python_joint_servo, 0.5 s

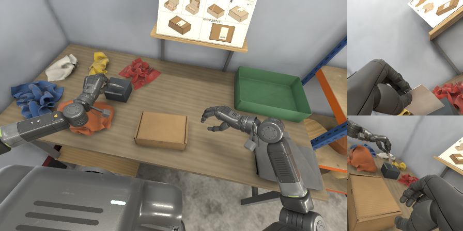R joints 55 56 -28 108 106 -61 -18, 487 -171 190, 6 49 -87, 52 73 45, 26, tips 15 26 124, 21 67 125, 4 68 125, -12 68 122, -28 70 109. L joints 81 71 -82 118 -11 -48 95, 607 305 183, 77 1 -63, -63 -1 -77, 0, tips 15 -41 123, 20 -51 125, 3 -52 125, -12 -48 120, -28 -49 109. Torso joints 197. Base. Camera 133 -66 734, 55 6 -83, 19 -98 6
right.servo_j([0.955, 0.975, -0.488, 1.882, 1.850, -1.073, -0.313])
right.gripper.move(0.026)
right.move_thumb(0.015, 0.026, 0.124)
right.move_index(0.021, 0.067, 0.125)
right.move_middle(0.004, 0.068, 0.125)
right.move_ring(-0.012, 0.068, 0.122)
right.move_little(-0.028, 0.070, 0.109)
left.servo_j([1.414, 1.238, -1.439, 2.067, -0.184, -0.841, 1.654])
left.gripper.move(0.000)
left.move_thumb(0.015, -0.041, 0.123)
left.move_index(0.020, -0.051, 0.125)
left.move_middle(0.003, -0.052, 0.125)
left.move_ring(-0.012, -0.048, 0.120)
left.move_little(-0.028, -0.049, 0.109)
torso.move(0.197)
base.move(0.000, 0.000, 0.000)

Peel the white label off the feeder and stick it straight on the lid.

right.servo_j([1.163, 0.801, -0.639, 1.725, 1.779, -1.302, -0.451])
right.gripper.move(0.039)
right.move_thumb(0.015, 0.020, 0.124)
right.move_index(0.021, 0.074, 0.125)
right.move_middle(0.004, 0.074, 0.125)
right.move_ring(-0.012, 0.074, 0.122)
right.move_little(-0.028, 0.076, 0.109)
left.servo_j([1.393, 1.004, -1.463, 2.297, -0.276, -1.333, 1.590])
left.move_thumb(0.016, -0.051, 0.119)
left.move_index(0.020, -0.040, 0.120)
left.move_middle(0.004, -0.049, 0.123)
